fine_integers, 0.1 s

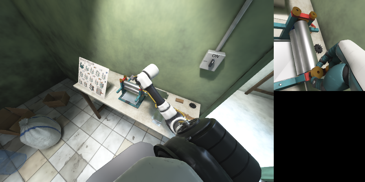R 468 -360 225, 0 0 -100, 97 -25 0, 10, tips 14 30 125, 15 66 126, 6 45 63, -10 43 55, -22 42 51. Base. Head -34 47. Camera 57 -49 720, 56 -38 -73, -56 -83 0
46820,-35973,22497,24791,19261,-24,1044,1444,3010,12453,1499,6613,12551,618,4495,6269,-1005,4325,5548,-2198,4187,5058,0,0,0,-5941,8201

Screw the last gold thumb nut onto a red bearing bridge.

46799,-35807,22115,24793,19263,-40,0,1536,4212,12148,1670,5401,12245,615,4498,6342,-1019,4353,5536,-2159,4187,5051,-7,-10,1,-5915,8191
